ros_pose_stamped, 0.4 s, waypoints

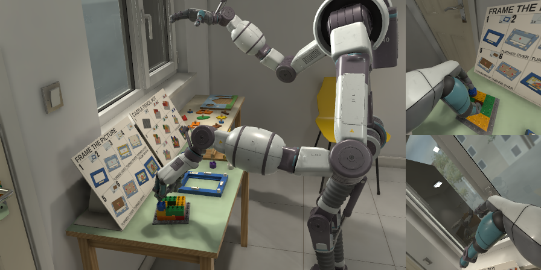R 823 -78 1349, 7 98 -21, 98 -3 19, 119, tips 21 -14 152, 30 130 154, 6 130 155. L 500 651 840, 30 -19 -94, -35 -93 7, 27, tips 21 -26 153, 22 -93 155, 8 -55 93. Camera -134 1556 1510, 44 -81 -38, -89 -46 -3
right_pose: {position: {x: 0.8229, y: -0.0775, z: 1.3489}, orientation: {x: -0.513, y: -0.584, z: -0.500, w: 0.381}}
right_gripper: {position: 0.1190}
right_thumb: {thumb_x: 0.0213, thumb_y: -0.0136, thumb_z: 0.1519}
right_index: {index_x: 0.0299, index_y: 0.1296, index_z: 0.1536}
right_middle: {middle_x: 0.0058, middle_y: 0.1302, middle_z: 0.1545}
left_pose: {position: {x: 0.5005, y: 0.6513, z: 0.8397}, orientation: {x: 0.969, y: -0.171, z: 0.166, w: 0.067}}
left_gripper: {position: 0.0273}
left_thumb: {thumb_x: 0.0214, thumb_y: -0.0258, thumb_z: 0.1531}
left_index: {index_x: 0.0215, index_y: -0.0926, index_z: 0.1549}
left_middle: {middle_x: 0.0084, middle_y: -0.0545, middle_z: 0.0929}

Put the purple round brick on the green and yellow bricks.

right_pose: {position: {x: 0.8221, y: -0.0788, z: 1.3479}, orientation: {x: -0.514, y: -0.584, z: -0.500, w: 0.380}}
right_thumb: {thumb_x: 0.0212, thumb_y: -0.0135, thumb_z: 0.1519}
right_middle: {middle_x: 0.0057, middle_y: 0.1302, middle_z: 0.1545}
left_pose: {position: {x: 0.4990, y: 0.6509, z: 0.8448}, orientation: {x: 0.969, y: -0.171, z: 0.164, w: 0.070}}
left_gripper: {position: 0.0261}
left_thumb: {thumb_x: 0.0213, thumb_y: -0.0260, thumb_z: 0.1531}
left_index: {index_x: 0.0217, index_y: -0.0895, index_z: 0.1548}
left_middle: {middle_x: 0.0089, middle_y: -0.0540, middle_z: 0.0924}
